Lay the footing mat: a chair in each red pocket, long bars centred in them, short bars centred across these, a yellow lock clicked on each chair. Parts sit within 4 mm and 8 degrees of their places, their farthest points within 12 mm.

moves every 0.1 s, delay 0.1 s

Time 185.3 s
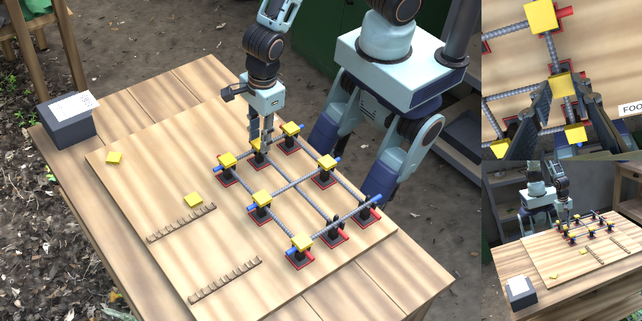C547 R513736484500600500442500581035e554601527

hold
R500500501
R500494501
R497486500
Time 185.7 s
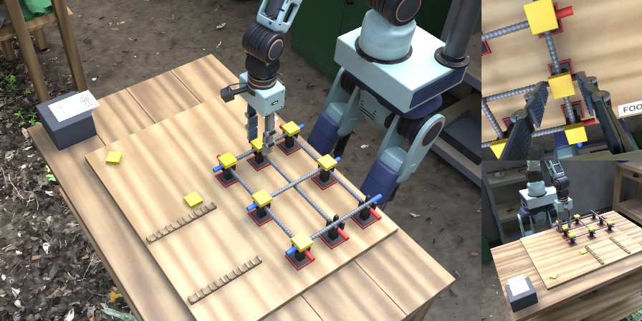C547 R513736484501600500442500581048e553601527

R486480500500501500500
R472479500500503501500
R459488501499507502500
R449498501498511502500
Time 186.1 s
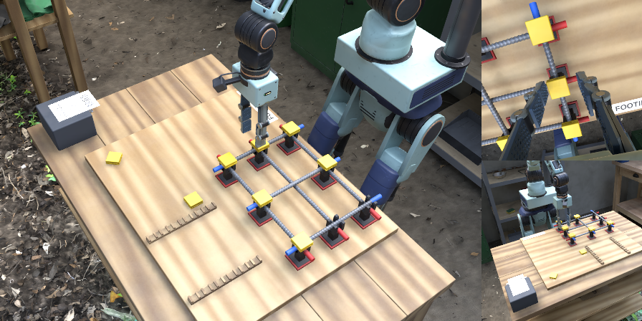C547 R507728484500600500443500582048e555600530

R447507501498513503500
R446510502499514504500
R446511502499515505500
R446512501498514505504
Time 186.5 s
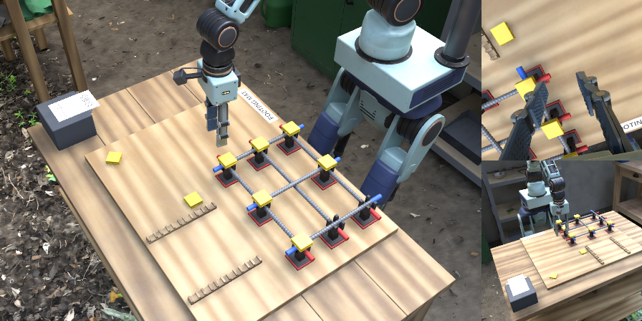C547 R484729484496600498460500591048e544607527

R445512501498514505500
R445512501499515505500
R447511501500514505500
R447511500500514506500
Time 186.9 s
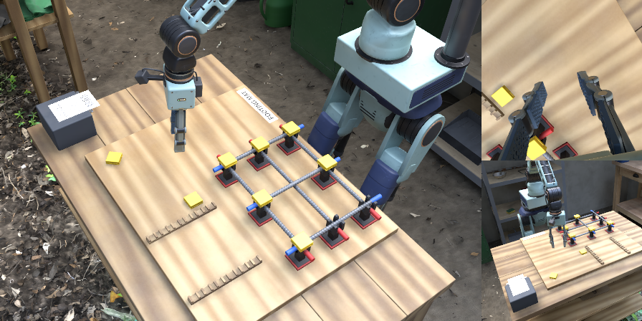C547 R461734484490599498480500598052e532618523

R447512500499514506500
R450511501499513505500
R456509501500511504500
R462508500500509504500
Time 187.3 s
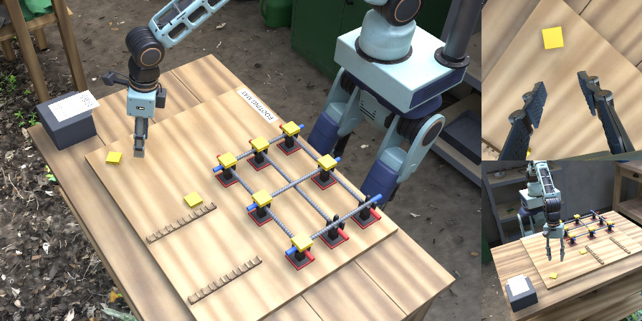C547 R438739485484599500501500600052e522634518

R469507500500506503500
R475505500500503502500
R483503500500502502500
R491502500
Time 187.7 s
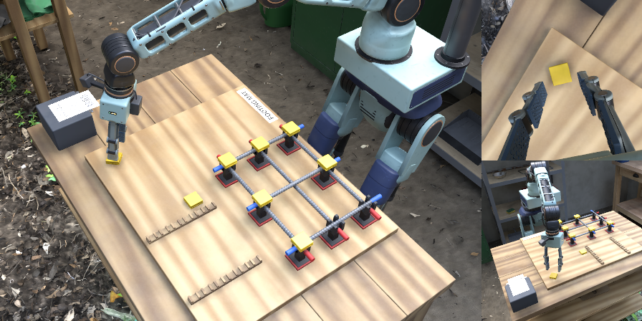C547 R424742484481598502511500599052e515650516

R496501500
hold
hold
hold
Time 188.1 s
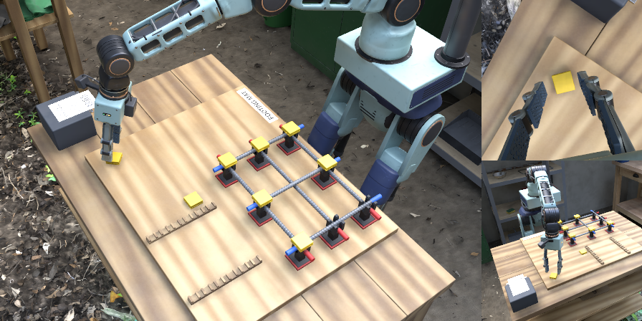C547 R422743485480598502512500599052e514653516

hold
R500509500
R500517500
R500520500
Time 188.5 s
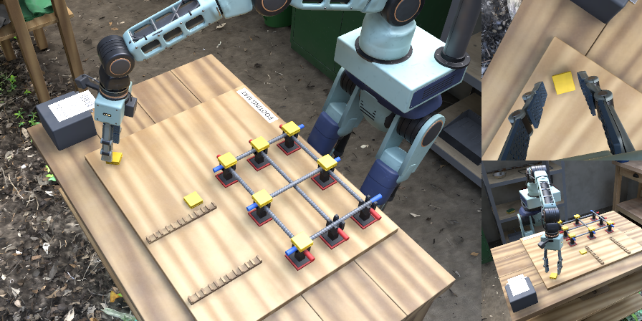C547 R421744484480598502512500599052e514653516

R500514500
R500507500500499500500
R500502500
hold
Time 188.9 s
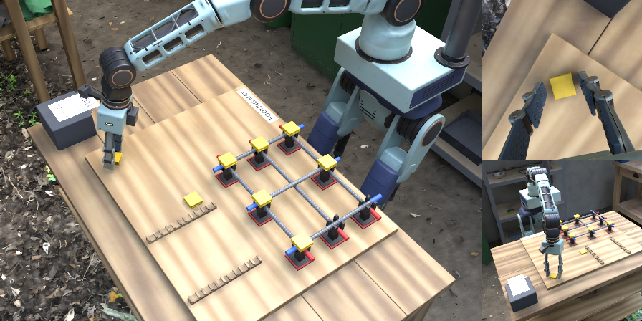C547 R422750484480598502511500599052e514657516

R500500500500500500460
R500500500500500500460
R500500500500500500460
R500500500500500500460
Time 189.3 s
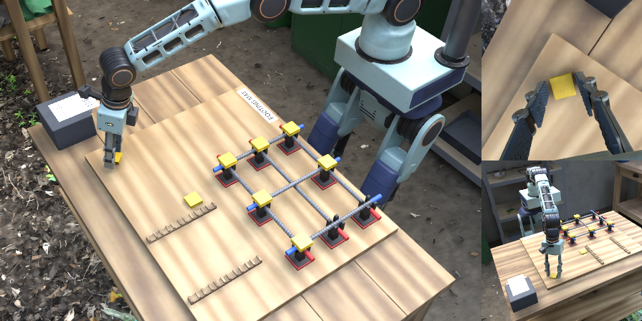C547 R421750485480598502511500599040e513657516

R500500500500500500466
hold
hold
R500499500
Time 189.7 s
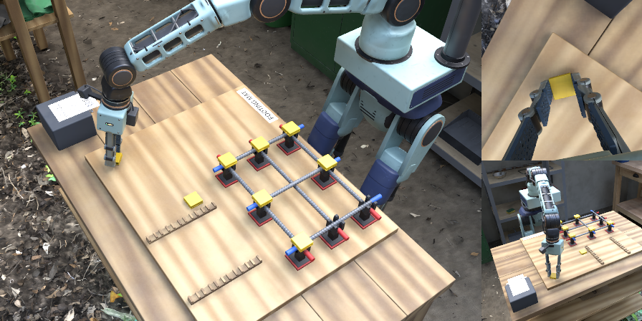C547 R421750485480598502511500599033e513657516

R500498500
R501493500
R503487499
R511477495500501500500
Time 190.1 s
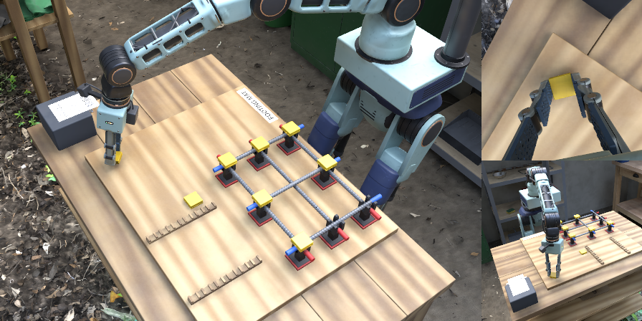C547 R422748484480598502511500599033e514656516

R522471490500502500500
R535473484500504500500
R543481480500506499500e525460490
R546488479501508499500e527466488
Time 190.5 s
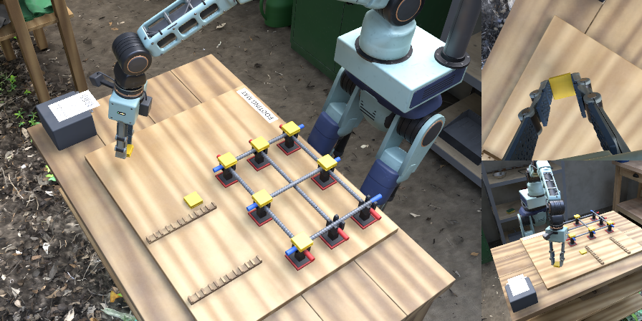C547 R433737479479598502515501599033e521640514

R548492478501510499500
R549494478500510499500
R549494477500510499500
R548494479500510499500
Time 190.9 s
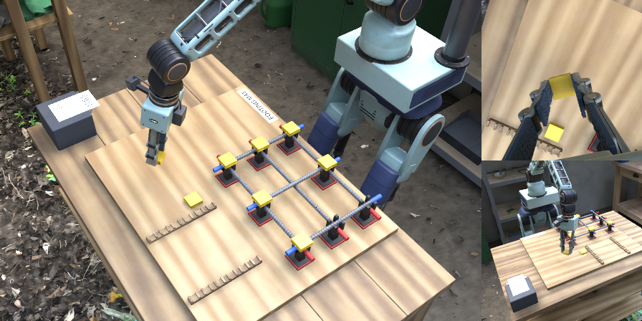C547 R454734470480598506529500596033e533626508

R548494478500510500500
R547494478500510500500
R547494478501510499500
R547495478501510499500
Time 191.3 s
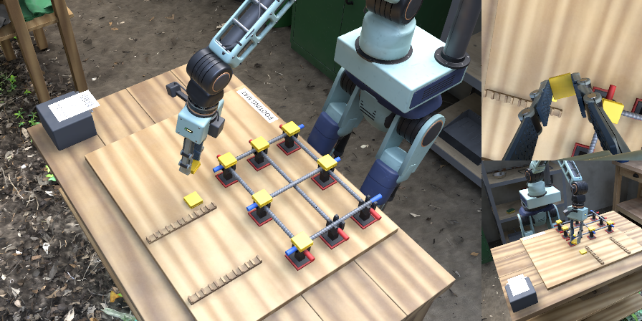C547 R476731461481598508543501590033e547618502

R548495479500510499500
R548494478500510499500
R548494478500510500500
R548494477500510500500
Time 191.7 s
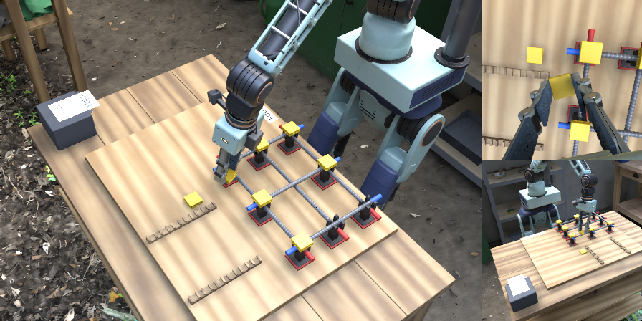C547 R497729452483598512557500582033e559614498

R549494478500510499500
R548494478500510499500
R547495478500510500500
R548495478500510500500
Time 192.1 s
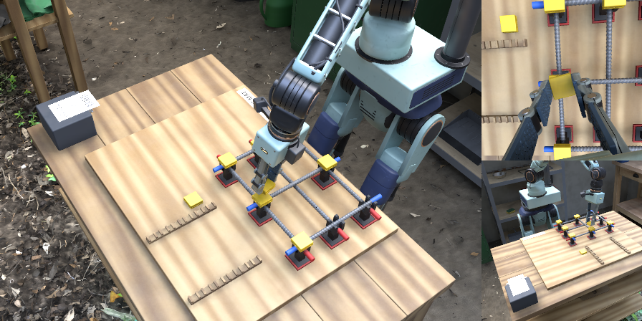C547 R518726443485598514569500573033e571611494

R547494478500509499500
R545495479500509499500
R544497480500508499500
R539500482500506500500
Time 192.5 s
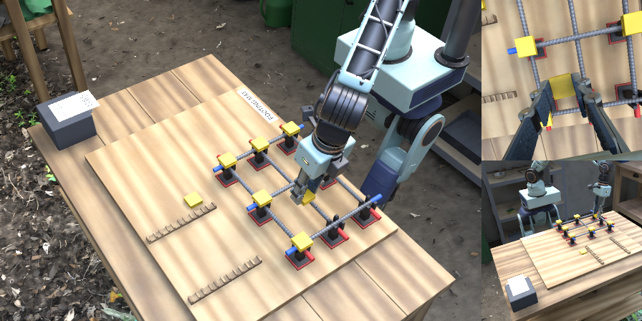C547 R539724434487598516578500562033e581611491

R533503484500504500500
R525507488e506504494
R518509492
R510509496
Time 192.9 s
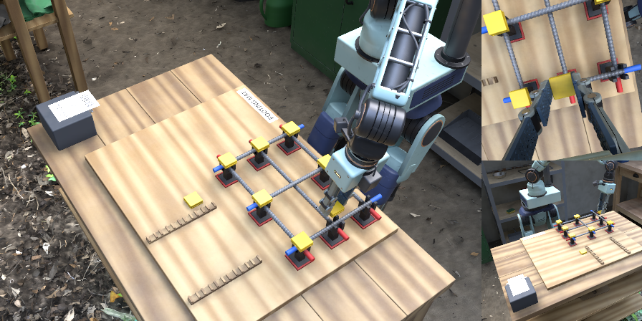C547 R552726428488598517581500559033e586613488

R505507498
R501503499
hold
R500500500500501500500
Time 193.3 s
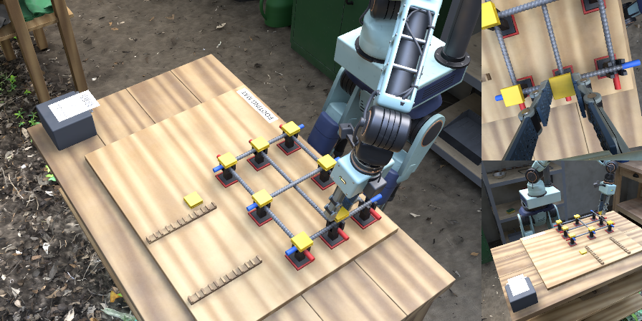C547 R554728427488598517581500559033e587614487

hold
hold
R500507500
R500514499
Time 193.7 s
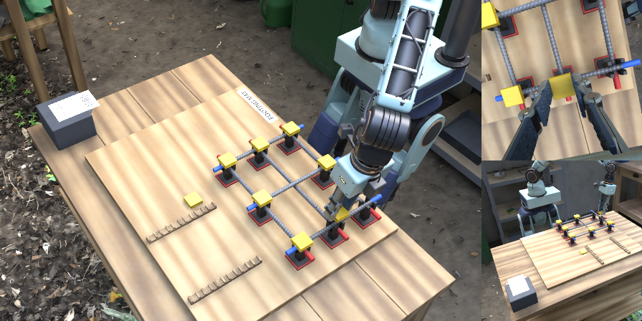C547 R554728427488598517582500558033e587614487

R500515499
R500511500
R500510501
R500511500
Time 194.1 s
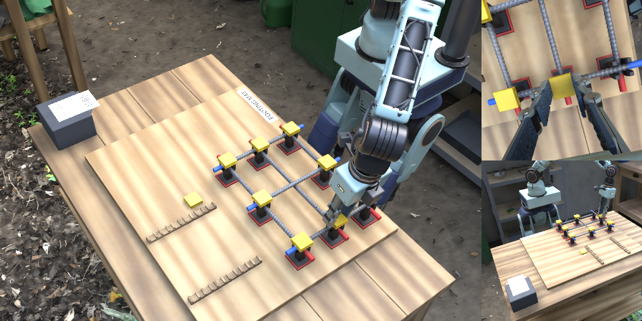C547 R554734427488598517582500558033e587617484

R500513500
R500517500
R500518500
R500516499
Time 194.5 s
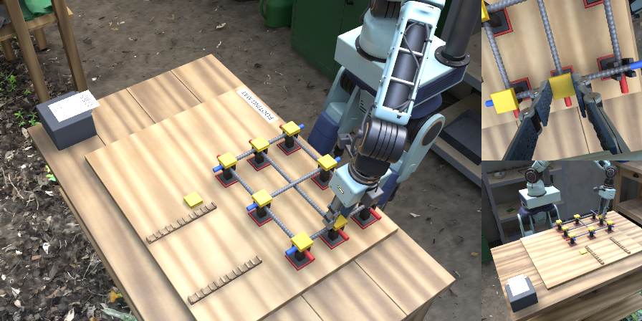C547 R554735427488598517582500558033e586618483

R500512500
R500507500
hold
R500506500
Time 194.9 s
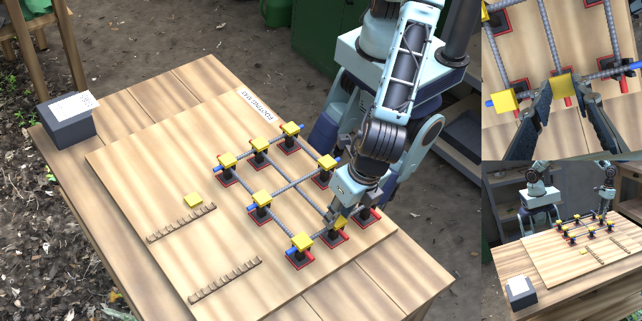C547 R554735427488598517582500558033e586618484

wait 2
R500502500
R500498500
R500497500
hold
